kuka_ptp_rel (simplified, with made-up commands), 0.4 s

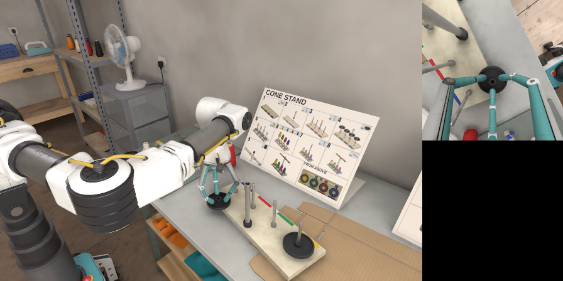R joints 89 79 -85 91 -91 90 77, 494 -466 46, -1 0 -100, -43 90 1, 35, tips 0 -24 200, 20 12 200, -21 12 200. Torso joints 286. Base. Camera 73 -961 630, 55 67 -50, 75 -66 -6

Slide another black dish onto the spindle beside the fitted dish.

PTP_REL {A1 0.10, A2 0.00, A3 -0.31, A4 0.06, A5 0.02, A6 -0.20, A7 0.07}
GRIP(32.5)
SET_thumb({thumb_x 0.0, thumb_y 3.1, thumb_z 0.0})
SET_index({index_x -2.5, index_y -1.4, index_z 0.0})
SET_middle({middle_x 2.6, middle_y -1.5, middle_z 0.0})
